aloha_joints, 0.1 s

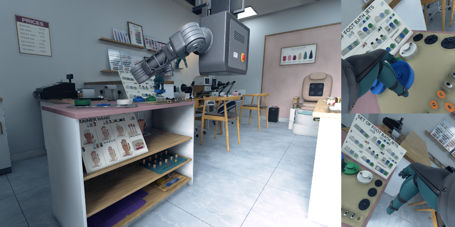R joints 64 60 -32 110 64 -97 34, 542 -334 1102, 0 0 -100, 100 0 0, 96, tips 15 -12 123, 21 106 124, 4 106 125, -13 107 122. L joints 61 15 -66 98 35 -83 48, 546 -61 893, 0 0 -100, -93 38 0, 86, tips 15 5 125, 23 -98 126, 6 -94 125, -11 -43 55. Torso joints 270. Base. Camera -437 950 916, 65 -75 -15, -76 -65 0
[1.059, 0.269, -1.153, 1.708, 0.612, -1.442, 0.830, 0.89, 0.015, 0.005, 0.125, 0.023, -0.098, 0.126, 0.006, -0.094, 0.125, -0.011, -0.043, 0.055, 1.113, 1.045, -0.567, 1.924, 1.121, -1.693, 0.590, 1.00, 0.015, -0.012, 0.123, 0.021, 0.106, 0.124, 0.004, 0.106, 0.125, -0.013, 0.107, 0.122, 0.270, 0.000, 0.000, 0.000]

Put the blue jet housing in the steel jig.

[1.037, 0.391, -1.116, 1.797, 0.626, -1.470, 0.858, 0.74, 0.015, -0.014, 0.127, 0.023, -0.092, 0.127, 0.006, -0.080, 0.124, -0.011, -0.043, 0.055, 1.115, 1.044, -0.567, 1.923, 1.121, -1.695, 0.589, 1.00, 0.015, -0.012, 0.123, 0.021, 0.106, 0.124, 0.004, 0.106, 0.125, -0.013, 0.107, 0.122, 0.269, 0.000, 0.000, 0.000]
